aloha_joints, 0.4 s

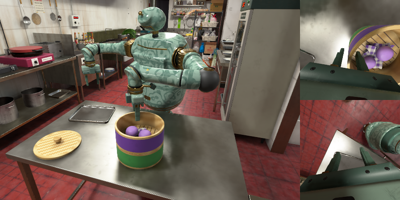R joints 87 72 -75 130 127 -116 22, 385 -302 144, 0 0 -100, -96 26 0, 60. L joints 96 55 -86 117 126 -113 69, 446 238 138, -2 0 -100, 49 87 -1, 36. Torso joints 272. Base. Camera 908 803 554, -63 -65 -42, -72 69 1
[1.677, 0.952, -1.496, 2.034, 2.200, -1.967, 1.212, 0.32, 1.521, 1.252, -1.307, 2.269, 2.221, -2.025, 0.380, 0.54, 0.272, 0.000, 0.000, 0.000]

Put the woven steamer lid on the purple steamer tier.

[1.734, 0.960, -1.498, 2.040, 2.271, -2.005, 1.232, 0.32, 1.521, 1.253, -1.307, 2.271, 2.221, -2.025, 0.380, 0.54, 0.272, 0.000, 0.000, 0.000]
